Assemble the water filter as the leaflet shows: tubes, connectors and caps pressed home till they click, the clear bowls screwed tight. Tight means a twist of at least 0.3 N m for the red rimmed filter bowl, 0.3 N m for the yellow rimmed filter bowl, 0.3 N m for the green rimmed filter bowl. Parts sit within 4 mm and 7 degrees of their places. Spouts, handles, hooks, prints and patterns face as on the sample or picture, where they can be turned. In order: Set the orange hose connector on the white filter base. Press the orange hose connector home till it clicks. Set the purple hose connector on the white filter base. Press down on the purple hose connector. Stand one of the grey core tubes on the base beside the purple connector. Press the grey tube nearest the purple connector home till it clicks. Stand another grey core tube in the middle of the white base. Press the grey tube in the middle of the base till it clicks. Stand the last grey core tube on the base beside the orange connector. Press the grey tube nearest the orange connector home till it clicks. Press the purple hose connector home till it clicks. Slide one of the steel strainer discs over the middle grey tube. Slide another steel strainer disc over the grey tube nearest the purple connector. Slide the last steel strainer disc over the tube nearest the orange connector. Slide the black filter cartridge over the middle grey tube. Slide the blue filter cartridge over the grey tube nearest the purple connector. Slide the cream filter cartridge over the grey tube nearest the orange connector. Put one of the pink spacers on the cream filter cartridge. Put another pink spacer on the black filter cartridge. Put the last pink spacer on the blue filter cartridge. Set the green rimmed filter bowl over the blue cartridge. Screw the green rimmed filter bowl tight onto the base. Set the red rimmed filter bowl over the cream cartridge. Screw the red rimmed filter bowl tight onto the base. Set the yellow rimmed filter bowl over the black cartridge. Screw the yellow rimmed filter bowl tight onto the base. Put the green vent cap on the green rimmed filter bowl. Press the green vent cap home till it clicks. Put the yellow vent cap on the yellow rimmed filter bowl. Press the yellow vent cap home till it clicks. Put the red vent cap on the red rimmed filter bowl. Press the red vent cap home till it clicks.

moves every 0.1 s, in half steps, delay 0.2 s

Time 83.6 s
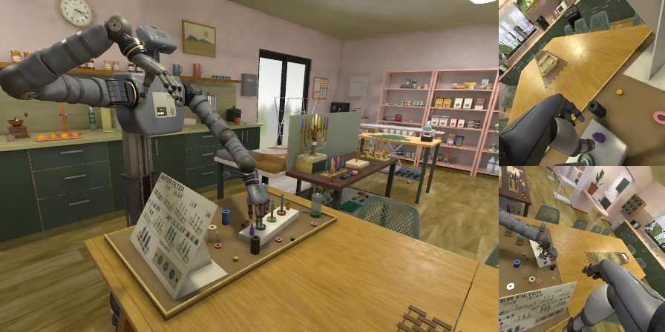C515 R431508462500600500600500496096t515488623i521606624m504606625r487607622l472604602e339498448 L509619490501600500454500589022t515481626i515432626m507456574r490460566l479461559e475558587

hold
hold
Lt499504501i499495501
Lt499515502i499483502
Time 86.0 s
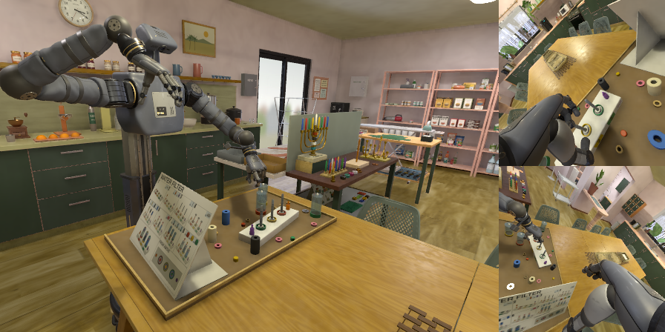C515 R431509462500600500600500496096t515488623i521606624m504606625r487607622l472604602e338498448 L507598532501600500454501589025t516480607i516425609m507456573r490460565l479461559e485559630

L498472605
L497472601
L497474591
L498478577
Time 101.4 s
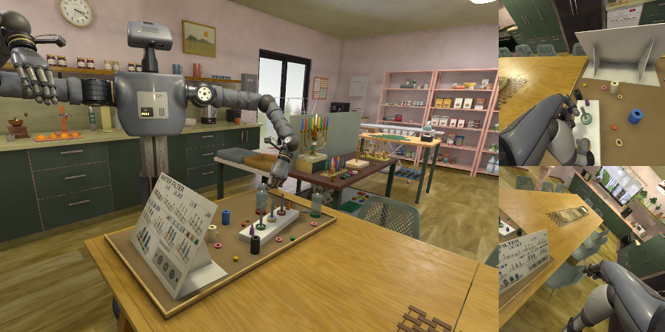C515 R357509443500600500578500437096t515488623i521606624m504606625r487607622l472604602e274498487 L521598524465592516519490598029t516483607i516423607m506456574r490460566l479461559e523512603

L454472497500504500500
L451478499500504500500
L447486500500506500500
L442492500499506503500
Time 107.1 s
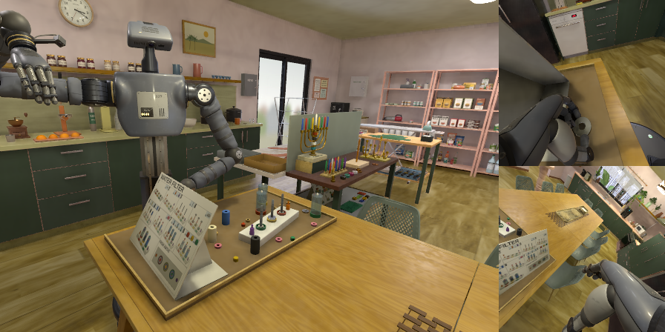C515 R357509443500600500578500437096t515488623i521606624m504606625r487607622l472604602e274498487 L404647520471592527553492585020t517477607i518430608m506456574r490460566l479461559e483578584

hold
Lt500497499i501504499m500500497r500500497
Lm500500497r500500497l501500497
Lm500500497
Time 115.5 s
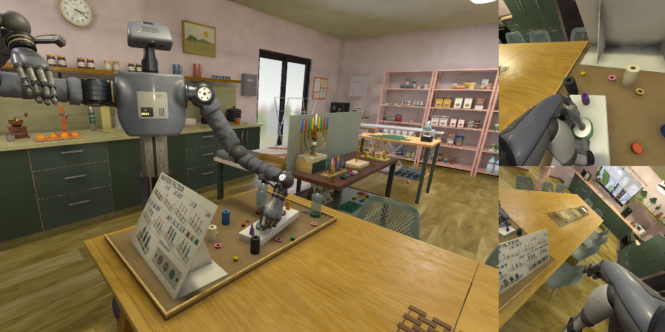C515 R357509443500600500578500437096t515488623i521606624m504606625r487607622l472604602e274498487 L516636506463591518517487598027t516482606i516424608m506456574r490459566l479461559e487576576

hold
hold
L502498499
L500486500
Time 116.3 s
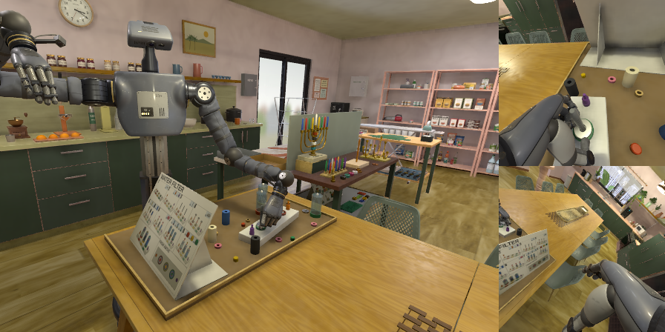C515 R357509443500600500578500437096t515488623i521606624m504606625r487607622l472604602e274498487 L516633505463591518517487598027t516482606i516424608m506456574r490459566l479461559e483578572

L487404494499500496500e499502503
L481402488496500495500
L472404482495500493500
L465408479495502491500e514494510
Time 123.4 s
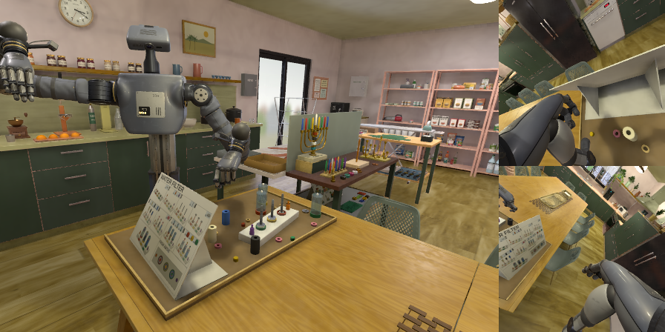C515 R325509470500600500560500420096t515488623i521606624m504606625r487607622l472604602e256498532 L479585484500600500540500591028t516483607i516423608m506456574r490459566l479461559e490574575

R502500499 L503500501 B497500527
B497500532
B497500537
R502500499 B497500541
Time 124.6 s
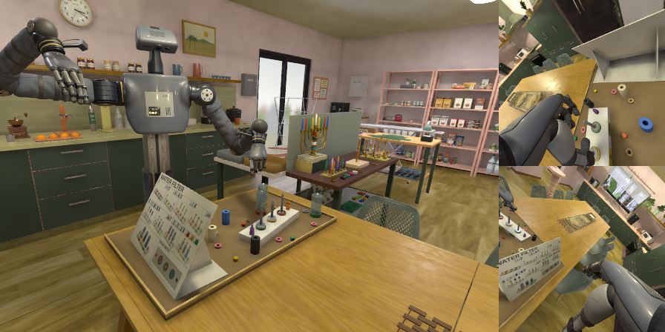C515 R369509460500600500584500446096t515488623i521606624m504606625r487607622l472604602e283498495 L508585527500600500506500600028t516483607i516423608m506456574r490459566l479461559e487574616

B493500575
B493500577
L501500502 B493499579
B493499582
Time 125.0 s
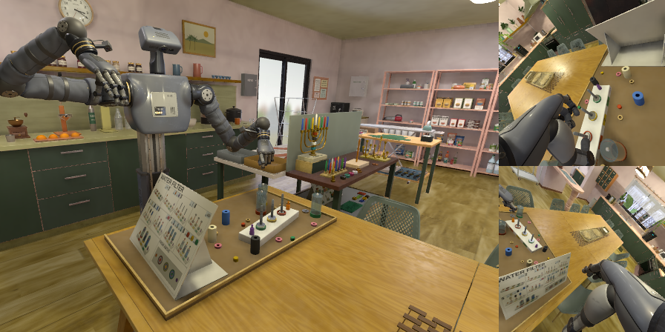C515 R393509461500600500592500462096t515488623i521606624m504606625r487607622l472604602e304498478 L517585553500600500488500599028t516483607i516423608m506456574r490459566l479461559e478574639

B493499584
B493499585
B493499587
B492499588
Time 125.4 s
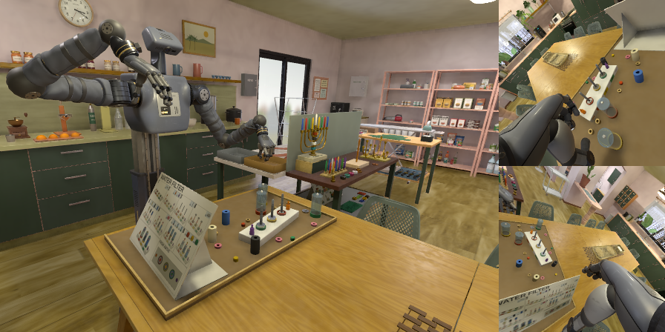C515 R426509471500600500599500488096t515488623i521606624m504606625r487607622l472604602e332498465 L521585592500600500462500593028t516483607i516423608m506456574r490459566l479461559e463574663

B492499589
B492499589
B493499589
B492499589
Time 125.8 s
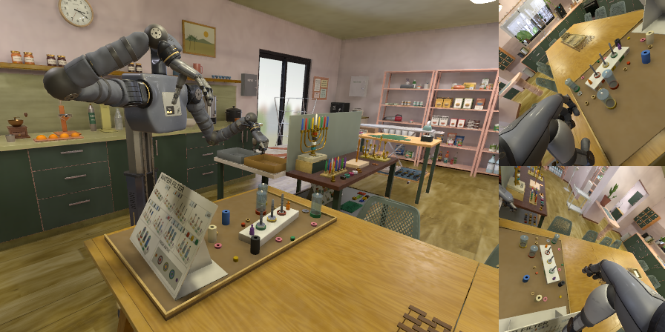C515 R454509488500600500599500514096t515488623i521606624m504606625r487607622l472604602e365498458 L515585630500600500440500580028t516483607i516423608m506456574r490459566l479461559e441574683

R501500502 B492499588
B492499588
B493499587
B493499586
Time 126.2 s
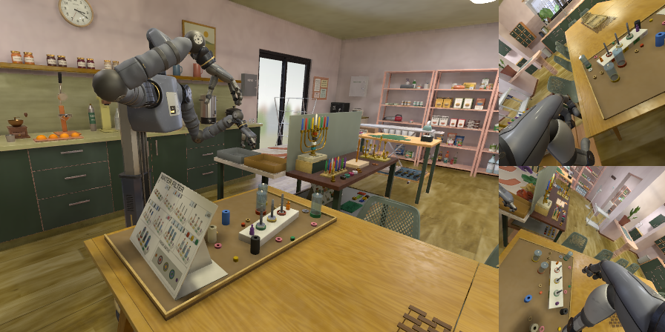C515 R477509513500600500592500539096t515488623i521606624m504606625r487607622l472604602e399498461 L499585665500600500421500561028t516483607i516423608m506456574r490459566l479461559e414574698

B493499584
R499500498 B493499582
B493499580
B494499577
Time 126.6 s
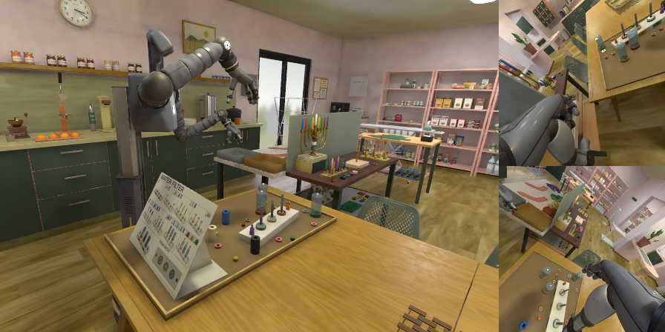C515 R493509542500600500579500561096t515488623i521606624m504606625r487607622l472604602e431498471 L475585695500600500408500539028t516483607i516423608m506456574r490459566l479461559e384574704

B494499575
B494499572
B494499569
B494499566
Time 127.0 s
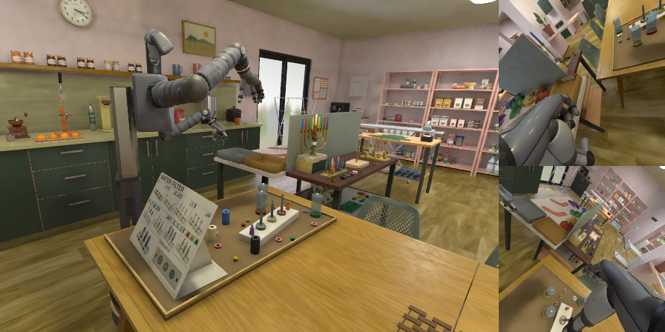C515 R500509571500600500563500578096t515488623i521606624m504606625r487607622l472604602e456498488 L447585715500600499401500517028t516483607i516423608m506456574r490459566l479461559e357574704

B495499563
R499498498 B495499559
B496499555
L502500499 B496499551
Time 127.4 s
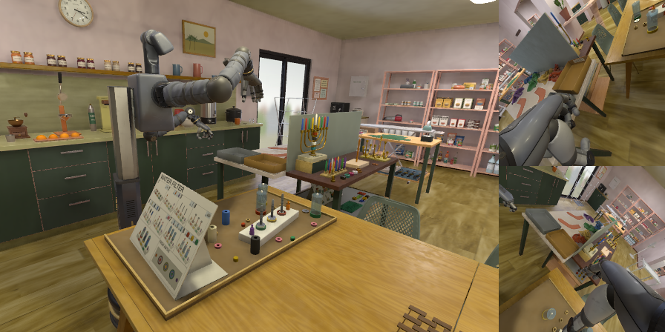C515 R501509596500600500546500589096t515488623i521606624m504606625r487607622l472604602e474498506 L420585728500600500400500497028t516483607i516423608m506456574r490459566l479461559e334574698

B496499547
R499500498 B496499543
B497499538
R499500498 B498499534
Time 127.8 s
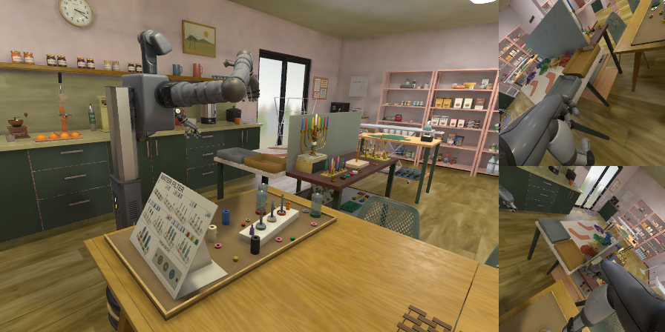C515 R498509616500600499532500595096t515488623i521606624m504606625r487607622l472604602e485498523 L398585733500600500402500481028t516483607i516423608m506456574r490459566l479461559e318574691

L502500499 B498499529
B498499525
B498499519
B499499515
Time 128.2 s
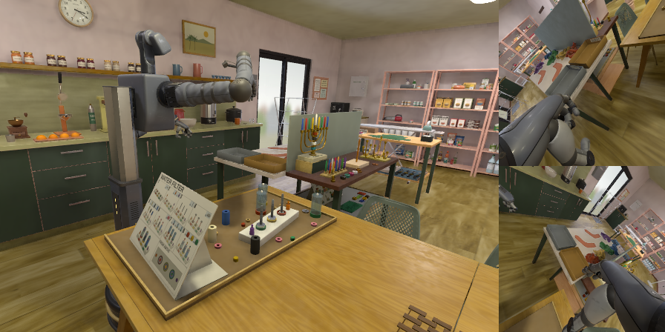C515 R494509627500600500523500597096t515488623i521606624m504606625r487607622l472604602e492498535 L384585735500600500404500472028t516483607i516423608m506456574r490459566l479461559e307574684

R501500496 L501498497 B500499510
Le508504497
B503499497
B509499487
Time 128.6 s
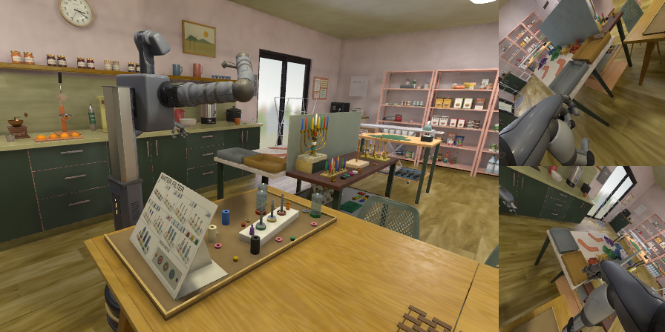C515 R492509633500600500517500599096t515488623i521606624m504606625r487607622l472604602e494498540 L376585735500600500406500467028t516483607i516423608m506456574r490459566l479461559e303574681

L501500502 B519499476
L505502502 B528499467
B536498459
B543498450
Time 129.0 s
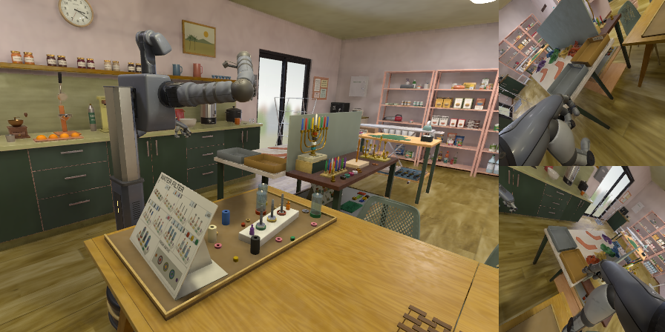C515 R496508630501600500522500598096t515488623i521606624m504606625r487607622l472604602e494498537 L385585737501600500404500471028t516483607i516423608m506456574r490459566l479461559e311574686

R504502501 B549498441
R503500497 L504500499 B553497435
B556497428
B558496425
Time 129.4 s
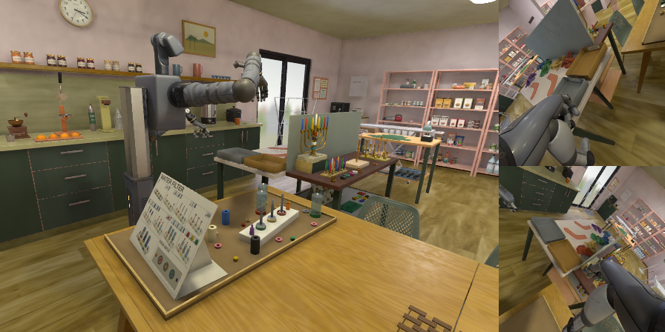C515 R510509623500600500535500594096t515488623i521606624m504606625r487607622l472604602e495498529 L415585744500600500401500484028t516483607i516423608m506456574r490459566l479461559e338574706

B558496424
B557496425
R499500496 B554497430
B550497435
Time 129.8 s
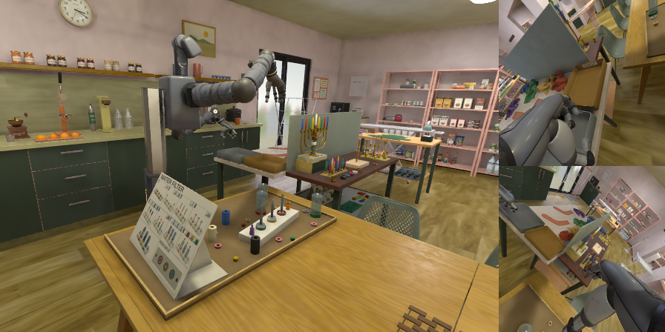C515 R533509604500600499557500582096t515488623i521606624m504606625r487607622l472604602e494498518 L472585745500600499400500510028t516483607i516423608m506456574r490459566l479461559e383574726

B545498441
B539498449
B532499458
R496498501 L496498501 B524499469
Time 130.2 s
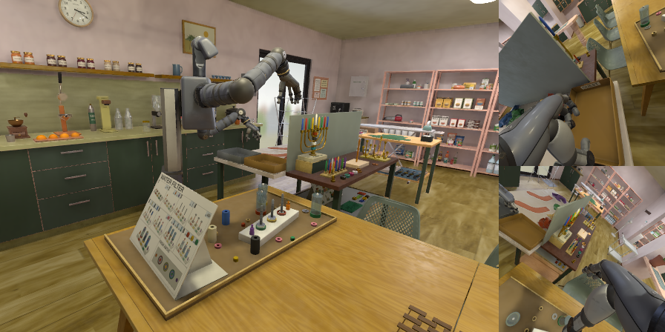C515 R547509585500600500573500569096t515488623i521606624m504606625r487607622l472604602e492498509 L515586735500600500405500530028t516483607i516423608m506456574r490459566l479461559e425574735

L494498502 B515500482
hold
R493496505 L492498503
hold
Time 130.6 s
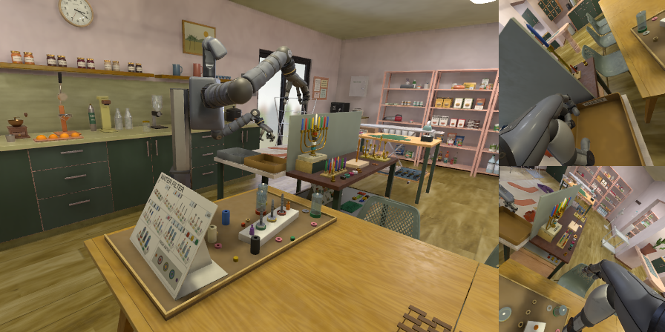C515 R553509575500600500579500562096t515488623i521606624m504606625r487607622l472604602e490498504 L536586728499600500408499539028t516483607i516423608m506456574r490459566l479461559e446574737

hold
L502500499
hold
hold
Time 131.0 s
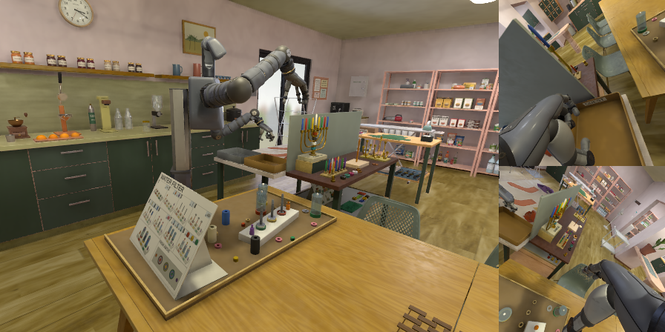C515 R552508575500600500579500561096t515488623i521606624m504606625r487607622l472604602e491498505 L535585728500600500408500539028t516483607i516423608m506456574r490459566l479461559e445574737

hold
hold
Rm500499500
Ri498500500m500485500r500492501l500499501
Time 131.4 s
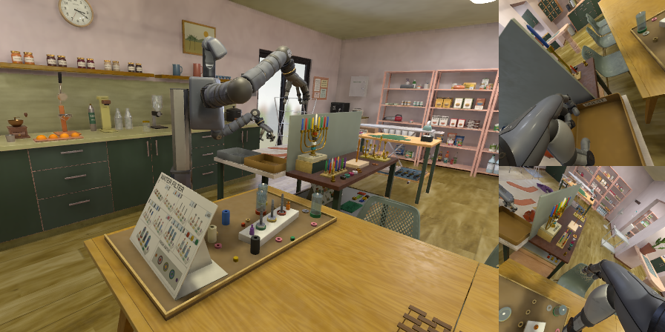C515 R553509575500600500579500561096t515488623i521606624m504606625r487607622l472604602e490498504 L536585728500600500408500539028t516483607i516423608m506456574r490459566l479461559e445574737

Ri496500500m500453485r500462496l502480507
Ri495500500m501444465r502437471l505448498
Rm502457453r502446450l507437471
Ri498500500m502481463r502472451l505457452
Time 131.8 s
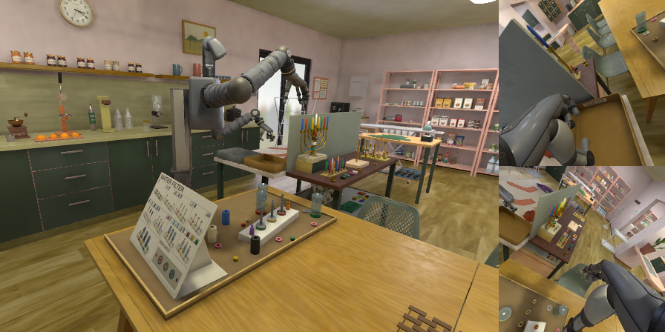C515 R553509574500600500579500561093t515488623i519606624m504587624r487594623l472600605e490498504 L536585728500600500408500539028t516483607i516423608m506456574r490459566l479461559e445574737

Rr501495472l502486460
Rl500500482
Rr500501497
R500504500500502500500t500508501i499492501r500500498l501500498
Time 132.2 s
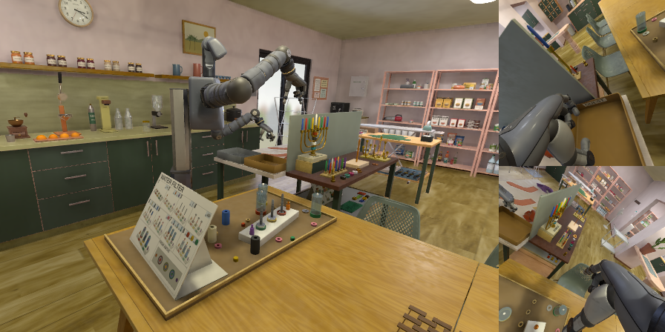C515 R552509575500600500579500561072t515488623i516604624m506544577r489540572l479537570e490498504 L536585728500600500408500539028t516483607i516423608m506456574r490459566l479461559e445574737

R502514499502506499500t500512501i500489501
R506528498504514499500t500513501i500488501
R507542495504522499500t500511498i500487492
R511554494506528500500t500511491i500486486
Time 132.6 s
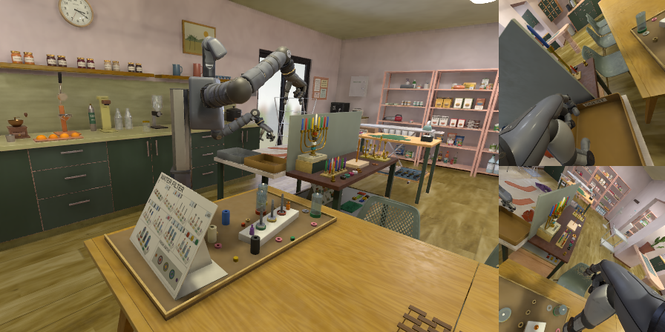C515 R553509575500600500580500560065t515492624i515600625m506543575r490540567l479539560e490499504 L536585728500600500408500539028t516483607i516423608m506456574r490459566l479461559e445574737

R515564495508532499500t501513483i501487483
R515572495509536497500t501510485i500497493
R515574495509538497500t499504491i500497495
R513572495508538497500t499501500i500499500
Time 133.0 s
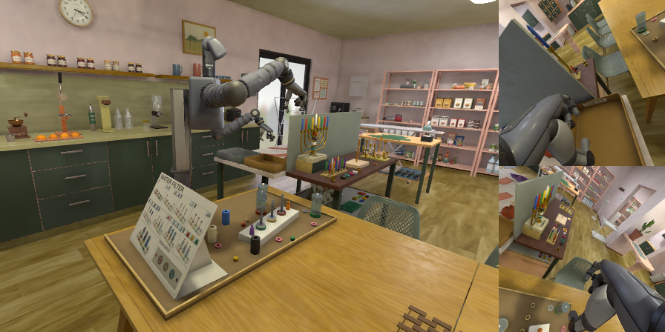C515 R555521574501600504590497543036t516511617i516580612m506543575r490540566l479539560e486501502 L536585728500600500408500539028t516483607i516423608m506456574r490459566l479461559e445574737

R513572495508536497500t499506501i501492497m500500498r500500498l500501498
R515572495508536497500t500503500i500499500m500500499r500500499l500500499
R515572495510538498500t501509496i501493497m500500498r500500498l500500498
R515572495510538498500t501498498i500503500m500500501r500500501l500500501
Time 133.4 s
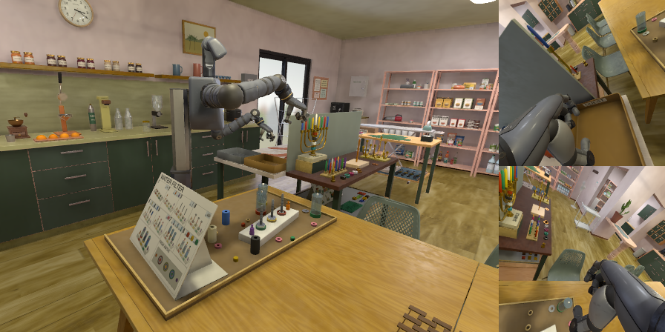C515 R558537573505599510598494516029t515516609i516576609m506543574r490540566l479539559e482504501 L536585728500600500408500539028t516483607i516423608m506456574r490459566l479461559e445574737

R515574495508536497500
R515574495508536497500t500495500
R515572495508538497500r500500501
R515572495508538497500e533516514
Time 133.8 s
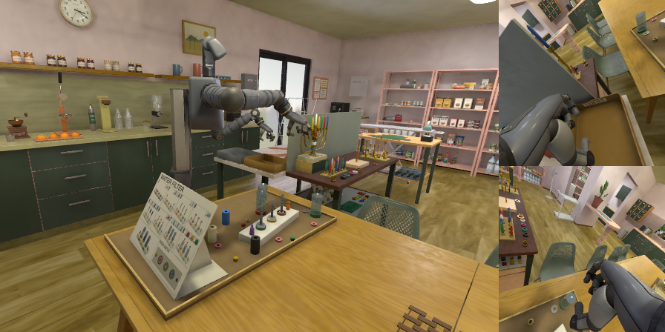C515 R562552572509598514599492489025t516519607i516575607m506543574r490540565l478539559e485507502 L536585728500600500408500539028t516483607i516423608m506456574r490459566l479461559e445574737

R515572495508538497500
R515570495509538497500
R513574495510538498500
R513574495508538499500
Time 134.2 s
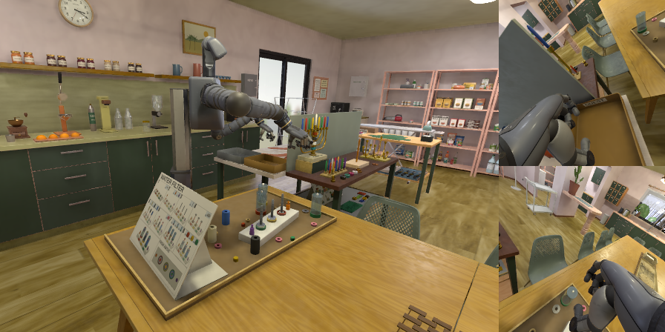C515 R565568571516597517592492462028t516517607i516577608m506543574r490540566l478539559e491511505 L536585728500600500408500539028t516483607i516423608m506456574r490459566l479461559e445574736

R513572495508538497500
R515572495508538497500
R516572496508536499500e534538530
R514572497508536499500e535534532
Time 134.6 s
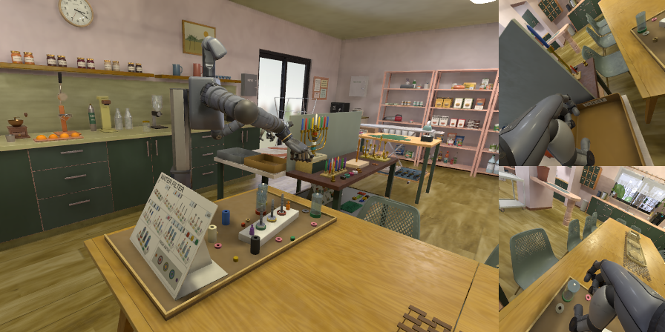C515 R569583570522596518578494437028t516517607i516577608m506543574r490540566l478539559e498519509 L536585728500600500408500539028t516483607i516423608m506456574r490459566l479461559e445574736

R513572495509538497500
R513572495509538497500
R513574495508536497500
R515572495508536499500
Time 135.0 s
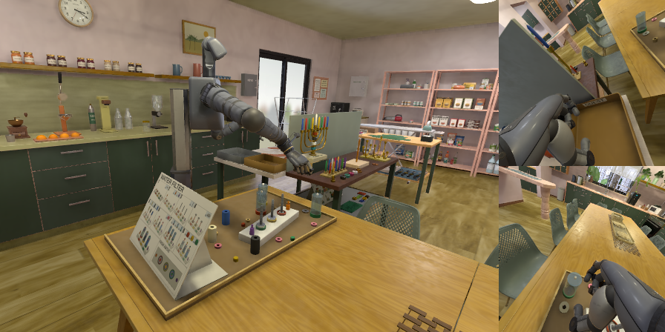C515 R572599569528594518558498418028t516517607i516577608m506543574r490540566l478539559e505527516 L536585728500600500408500539028t516483607i516423608m506456574r490459566l479461559e445574737

R516572496508538499500
R514572497508538497500e520542544
R512574498508536497500e519540546
R512574498508530497500
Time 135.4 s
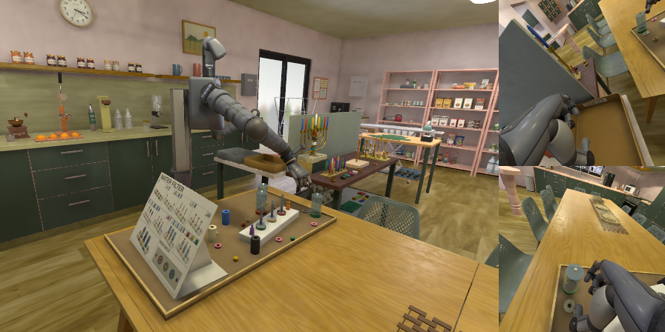C515 R576615567534593515533503406028t516517607i516577608m506543574r490540566l478539559e509538524 L536585728500600500408500539028t516483607i516423608m506456574r490459566l479461559e445574737

R508576497506522500500
R506568498502514499500
R504554499
R500538500500502500500
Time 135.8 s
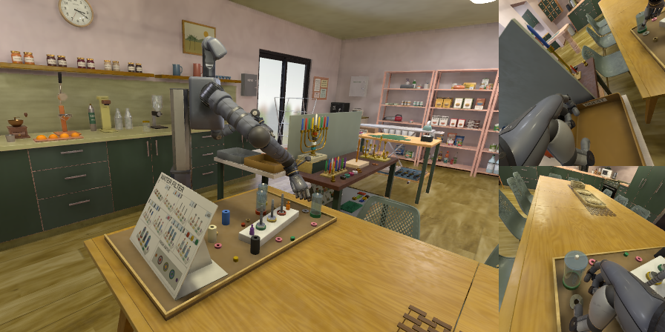C515 R578631567538592512511508401028t516517607i516577608m506543574r490540566l478539559e512547534 L536585728500600500408500539028t516483607i516423608m506456574r490459566l479461559e445574736

R499524498e491520510
R500512500e491516505
hold
hold
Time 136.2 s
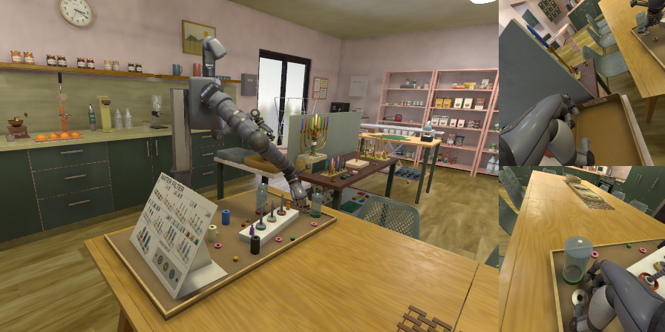C515 R579640567538592511508508401028t516517607i516577608m506543574r490540566l478539559e511552539 L536585728500600500408500539028t516483607i516423608m506456574r490459566l479461559e445574736

hold
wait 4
R498508501
R498518501502502499500
R498526501
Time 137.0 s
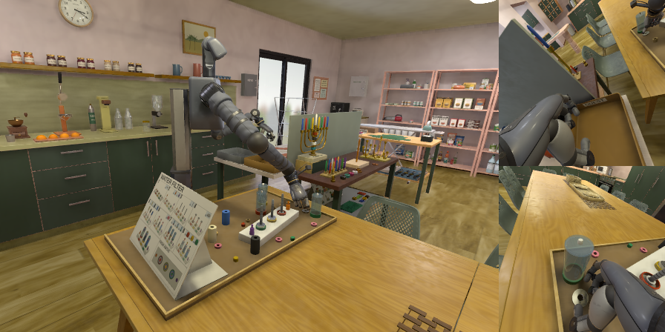C515 R579641567538592511508508401028t516517607i516577608m506543574r490540566l478539559e511553539 L536585728500600500408500539028t516483607i516423608m506456574r490459566l479461559e445574737

R498526501
R498524501
R498518501
hold
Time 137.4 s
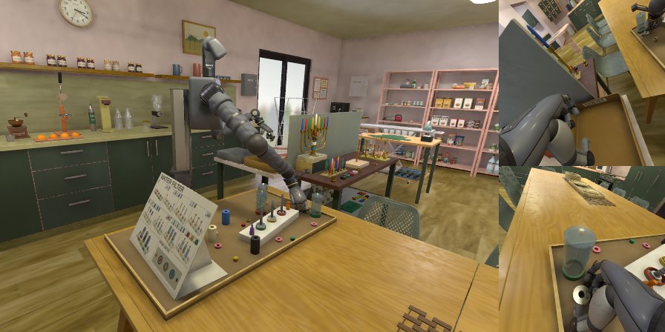C515 R578646567539592511508509401028t516517607i516577608m506543574r490540566l478539559e510555541 L536585728500600500408500539028t516483607i516423608m506456574r490459566l479461559e445574737

R501504502
Rt500504500i500496500
Rt500505500i500495501
hold
